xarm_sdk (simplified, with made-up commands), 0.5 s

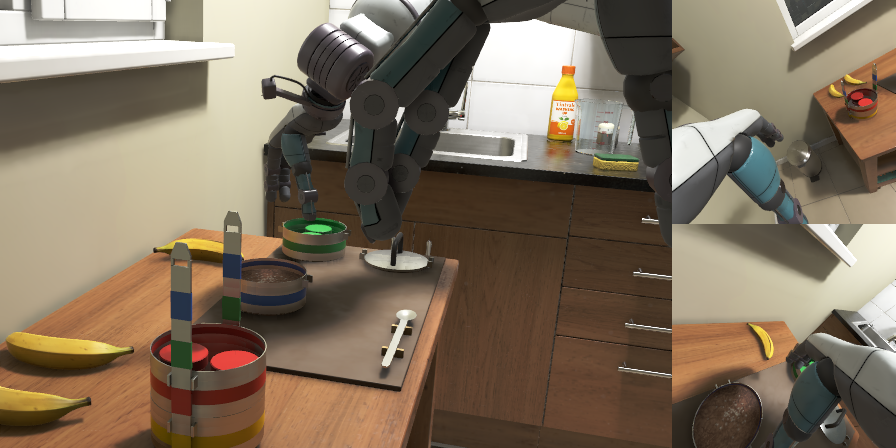R 742 -302 158, -3 4 -100, 49 -87 -5, 119, tips 22 -19 149, 30 135 151, 6 135 152. L 502 499 364, 0 0 -100, -100 0 0, 119, tips 22 14 152, 30 -130 154, 6 -130 154. Base. Camera 564 862 447, 9 -96 -26, -99 -10 5
right.set_servo_cartesian([741.9, -301.8, 158.1, -177.1, 0.5, 29.1])
right.set_gripper_position(850)
right.move_thumb(21.7, -19.2, 148.8)
right.move_index(30.0, 135.1, 150.8)
right.move_middle(5.6, 134.9, 151.5)
left.set_servo_cartesian([502.2, 498.8, 363.7, -180.0, -0.1, -90.0])
left.set_gripper_position(850)
left.move_thumb(21.6, 13.5, 151.9)
left.move_index(29.9, -129.6, 153.6)
left.move_middle(5.8, -130.2, 154.5)
base.move(0.0, 0.0, 0.0)

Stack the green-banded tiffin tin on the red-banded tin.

right.set_servo_cartesian([736.3, -442.0, 121.1, -177.6, 0.0, 26.3])
right.move_index(30.0, 134.7, 151.1)
right.move_middle(5.6, 134.9, 151.4)
left.set_servo_cartesian([502.1, 498.9, 363.5, -180.1, 0.0, -90.0])
